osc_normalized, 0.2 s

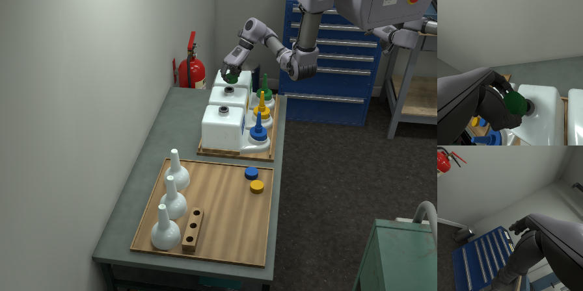R 309 -300 329, 56 -32 -77, 83 26 49, 96, tips 15 -12 123, 26 105 124, 5 106 125, -16 106 122, -40 102 103. L 382 369 262, 0 0 -100, 26 -97 0, 46, tips 15 -16 124, 23 -78 125, 5 -76 125, -12 -42 56, -28 -40 51. Base. Camera -1146 997 1234, 73 -27 -63, -36 -93 -1

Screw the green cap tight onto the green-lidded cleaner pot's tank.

[0.000, 0.000, 0.000, 0.000, 0.000, 0.000, -1.00, 0.000, 0.000, 0.000, 0.000, 0.000, 0.000, 0.000, 0.000, 0.000, 0.000, 0.000, 0.000, 0.000, 0.000, 0.000, 0.267, -0.129, -0.009, -0.004, -0.010, 0.068, 0.36, 0.000, 0.000, 0.000, 0.000, 0.000, 0.000, 0.000, 0.000, 0.000, 0.000, 0.000, 0.000, 0.000, 0.000, 0.000, 0.000, 0.000, 0.000]
